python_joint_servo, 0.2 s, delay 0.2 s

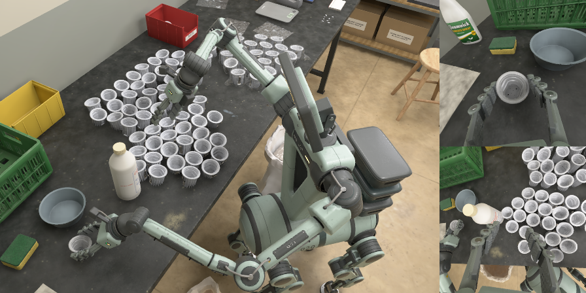R joints 132 41 -96 103 -80 102 122, 534 -185 282, 39 -18 -90, -84 -47 -27, 60. L joints 67 18 -52 68 -142 58 24, 852 72 50, 76 -22 -61, -28 -96 0, 65. Torso joints 229. Camera 633 747 1140, -20 -65 -73, -97 26 4
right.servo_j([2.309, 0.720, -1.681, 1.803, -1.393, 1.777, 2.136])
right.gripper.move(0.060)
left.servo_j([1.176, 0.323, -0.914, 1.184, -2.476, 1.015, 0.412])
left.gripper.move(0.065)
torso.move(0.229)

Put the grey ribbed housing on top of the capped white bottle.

right.servo_j([2.310, 0.720, -1.680, 1.804, -1.392, 1.778, 2.137])
left.servo_j([1.200, 0.326, -0.907, 1.187, -2.448, 1.035, 0.389])
left.gripper.move(0.060)
